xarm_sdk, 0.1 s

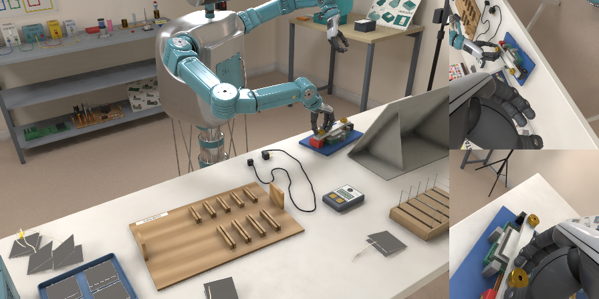R 548 -58 73, 0 1 -100, 48 88 0, 29, tips 15 25 125, 24 69 125, 7 69 126. L 496 368 271, 61 29 -73, 0 93 36, 22, tips 15 -28 124, 24 -65 125, 7 -66 125. Base. Camera 959 -1382 785, -47 73 -50, 86 51 -6
right.set_servo_cartesian([547.7, -58.1, 72.5, 179.7, -0.3, 151.2])
right.set_gripper_position(258)
right.move_thumb(14.8, 24.8, 124.7)
right.move_index(24.2, 69.2, 125.3)
right.move_middle(6.6, 68.7, 125.5)
left.set_servo_cartesian([495.8, 368.4, 271.1, 153.7, 34.9, 164.2])
left.set_gripper_position(195)
left.move_thumb(15.2, -28.5, 124.3)
left.move_index(23.9, -65.5, 125.4)
left.move_middle(6.8, -65.5, 125.2)
base.move(0.0, 0.0, 0.0)

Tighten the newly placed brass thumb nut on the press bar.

right.set_servo_cartesian([547.8, -58.2, 72.6, 179.7, -0.3, 151.2])
right.set_gripper_position(180)
right.move_thumb(14.9, 30.2, 124.7)
right.move_index(24.2, 64.3, 125.3)
right.move_middle(6.6, 63.4, 125.5)
left.set_servo_cartesian([495.9, 368.4, 271.3, 153.7, 34.9, 164.2])
left.set_gripper_position(193)
left.move_thumb(15.4, -28.8, 124.4)
left.move_index(23.6, -64.9, 125.4)
left.move_middle(6.8, -65.0, 125.1)
